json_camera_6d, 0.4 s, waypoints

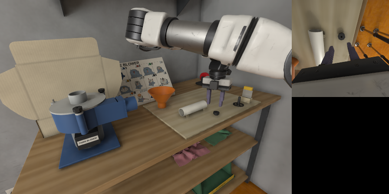R 327 27 634, 8 93 35, 73 19 -66, 42. Base. Camera 362, -9 -93 -36
{"arm": {"position": [0.327, 0.027, 0.634], "rotation": [0.682, -0.308, 0.663, 0.727, 0.187, -0.661], "gripper": 0.042}, "base": [0.000, 0.000, 0.000]}

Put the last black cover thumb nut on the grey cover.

{"arm": {"position": [0.346, 0.042, 0.648], "rotation": [0.640, -0.326, 0.696, 0.764, 0.171, -0.622], "gripper": 0.042}, "base": [0.000, 0.000, 0.000]}
